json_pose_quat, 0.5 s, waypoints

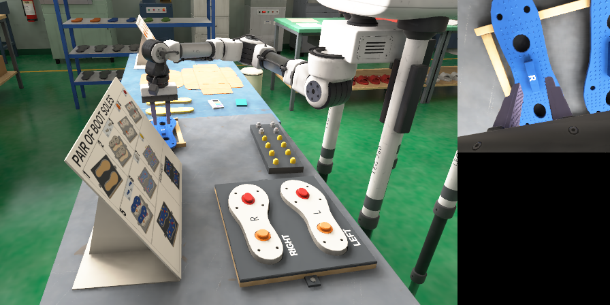R 722 -175 61, -1 0 -100, 100 7 -1, 32. Base. Camera 698 886 510, -17 -86 -48, -98 18 2
{"arm": {"position": [0.722, -0.175, 0.061], "rotation": [0.003, -0.683, -0.730, 0.001], "gripper": 0.032}, "base": [0.000, 0.000, 0.000]}

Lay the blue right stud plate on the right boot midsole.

{"arm": {"position": [0.720, -0.171, 0.035], "rotation": [0.002, -0.683, -0.730, 0.001]}}
